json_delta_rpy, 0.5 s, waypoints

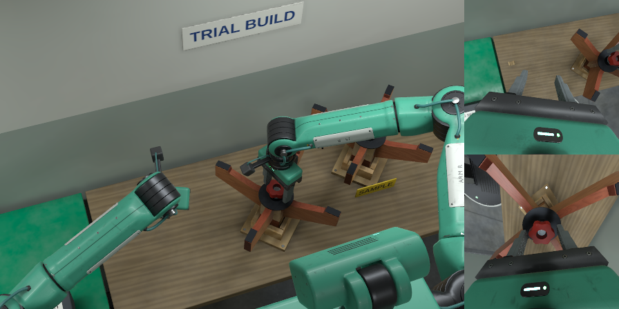R 565 -91 976, -2 -1 -100, 94 34 -2, 62. L 559 188 1071, 46 -17 -87, -37 -93 -2, 58. Base. Camera -244 327 2368, 55 -20 -81, -32 -95 2

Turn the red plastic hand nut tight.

{"right": {"position": {"x": 0.2, "y": 0.9, "z": -0.2}, "rotation": {"roll": 1.2, "pitch": -0.2, "yaw": 57.1}}, "left": {"position": {"x": 0.1, "y": 0.0, "z": -0.1}}, "base": {"forward": -0.1, "left": -0.5, "turn_left": 0.0}}
